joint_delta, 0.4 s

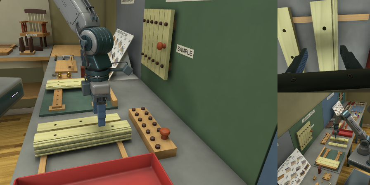R joints -12 37 -34 109 29 44 -54, 530 -116 907, 0 1 -100, 26 -96 -1, 68. Torso joints 526. Base. Camera 581 -661 1212, 11 92 -38, 99 -10 5

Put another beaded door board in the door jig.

R509503502490492501502500 B500500500
